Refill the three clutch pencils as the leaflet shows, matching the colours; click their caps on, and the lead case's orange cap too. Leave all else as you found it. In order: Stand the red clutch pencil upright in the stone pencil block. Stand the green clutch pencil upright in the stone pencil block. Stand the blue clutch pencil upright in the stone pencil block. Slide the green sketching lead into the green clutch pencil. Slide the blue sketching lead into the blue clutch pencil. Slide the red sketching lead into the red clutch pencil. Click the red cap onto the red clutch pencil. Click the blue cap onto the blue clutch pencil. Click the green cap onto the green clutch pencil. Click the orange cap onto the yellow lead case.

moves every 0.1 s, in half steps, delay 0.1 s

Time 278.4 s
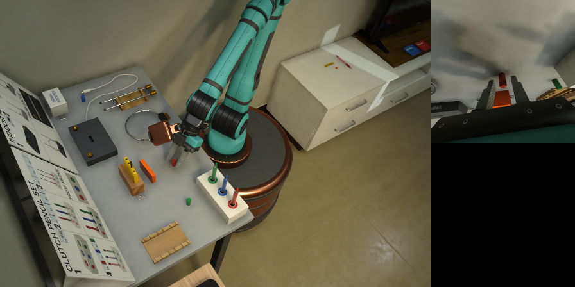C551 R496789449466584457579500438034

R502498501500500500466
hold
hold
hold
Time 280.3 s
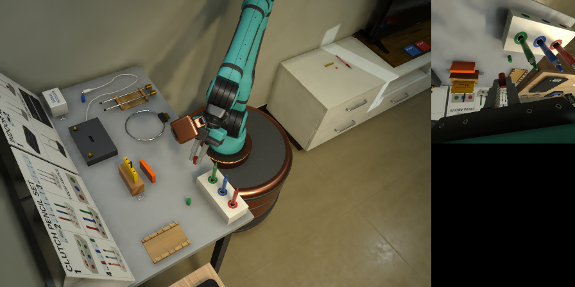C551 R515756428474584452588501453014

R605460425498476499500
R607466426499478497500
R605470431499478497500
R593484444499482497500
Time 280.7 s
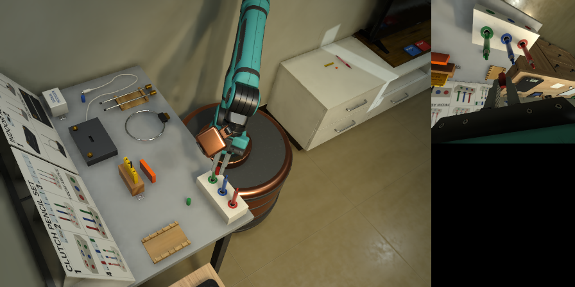C551 R532749414480584449594501465014

R573500459498486499500
R544516477500490500500
R522522490
R505518498
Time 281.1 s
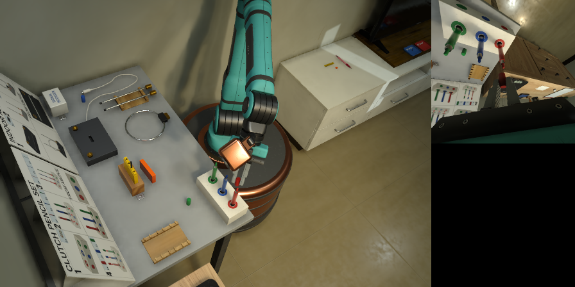C551 R546748406485584447596500473014

hold
hold
hold
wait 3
R501506503498500499500
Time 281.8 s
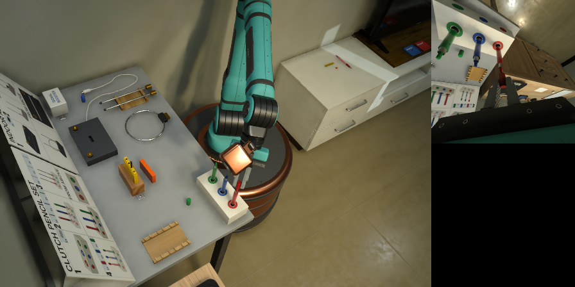C551 R546750405486584448597500475014

R503514503
R503522503
R502524501
R502522501
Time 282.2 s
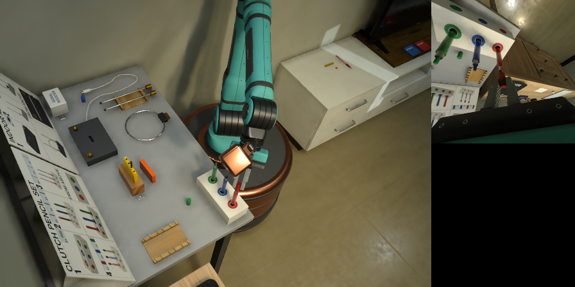C551 R547753405486584447597500474014

R501516503
R501508503
hold
hold
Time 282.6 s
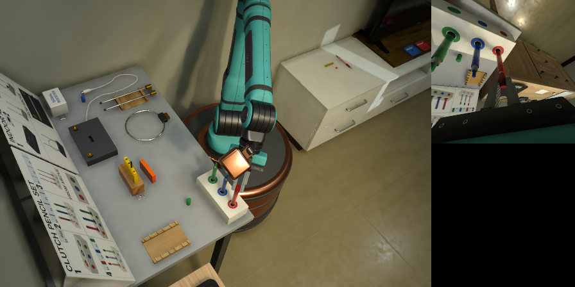C551 R546756405486584447597500475014

hold
R501502503
R502508501
R500514500
R501514498
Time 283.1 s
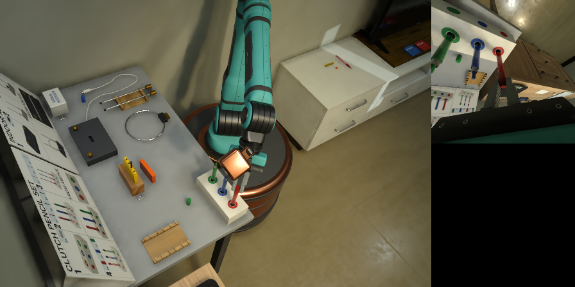C551 R547757405486584447597500475014

R500510500
hold
hold
hold
R502504501
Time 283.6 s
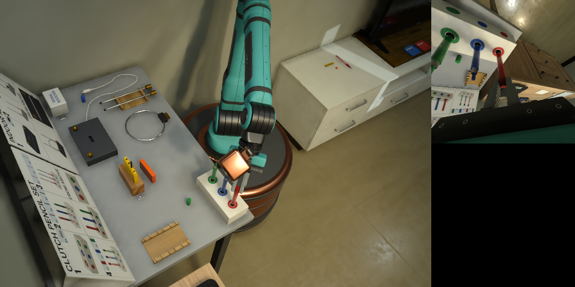C551 R546757405486583447597500475014

R501496503
R501492503
R501488503
R501488503
hold
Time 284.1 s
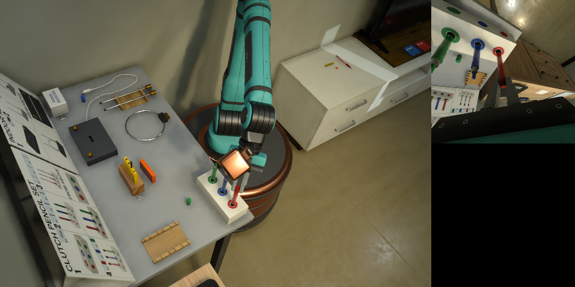C551 R546756405486584447597500475014

hold
R502496501
hold
hold
hold
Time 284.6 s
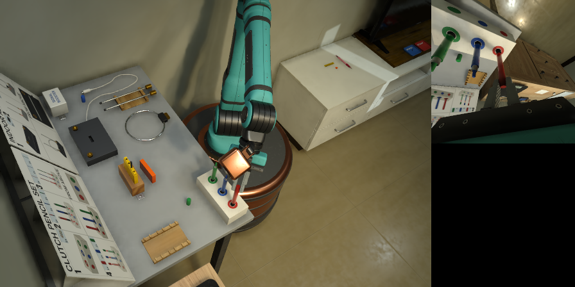C551 R546756405486584447597500474014

R501504503
R501508503
R501508503
R501504503500500500516
hold
